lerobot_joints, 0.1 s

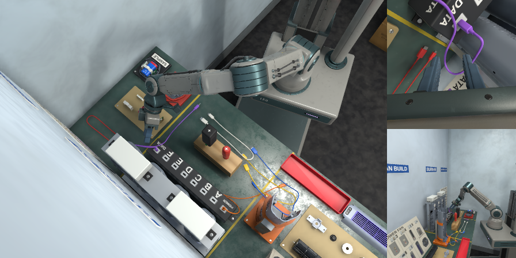R joints 18 49 -51 102 94 59 -55, 507 -430 135, 63 -6 -78, 70 48 53, 32. Torso joints 464. Camera 804 -52 1351, -30 -17 -94, -37 93 -5
{"j1.pos": 18.1, "j2.pos": 48.6, "j3.pos": -50.7, "j4.pos": 101.9, "j5.pos": 93.8, "j6.pos": 58.7, "j7.pos": -54.9, "grip.pos": 29, "t1.pos": 464.4}

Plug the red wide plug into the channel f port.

{"j1.pos": 22.9, "j2.pos": 51.4, "j3.pos": -48.7, "j4.pos": 95.8, "j5.pos": 90.9, "j6.pos": 63.5, "j7.pos": -43.3, "grip.pos": 29, "t1.pos": 464.4}
